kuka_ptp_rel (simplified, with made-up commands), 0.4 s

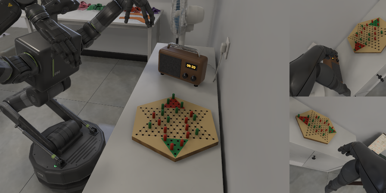R joints 156 54 -82 111 103 -104 59, 424 -219 285, 0 0 -100, 100 0 0, 96, tips 15 -12 123, 21 106 124, 4 106 125, -13 107 122, -28 104 102. L joints 154 33 -85 87 98 -100 55, 512 138 330, 0 0 -100, -100 0 0, 96, tips 15 12 123, 21 -106 124, 4 -106 125, -13 -107 122, -28 -104 102. Torso joints 105. Base. Camera 1016 -720 625, -39 72 -57, 88 48 0

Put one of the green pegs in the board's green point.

R: PTP_REL {A1 -0.34, A2 -0.15, A3 -0.21, A4 -0.31, A5 -0.23, A6 0.21, A7 -0.21}
L: PTP_REL {A1 -0.32, A2 -0.15, A3 -0.17, A4 -0.43, A5 -0.13, A6 0.17, A7 -0.32}
SET_base({forward 9.5, left 0.0, turn_left 0.97})
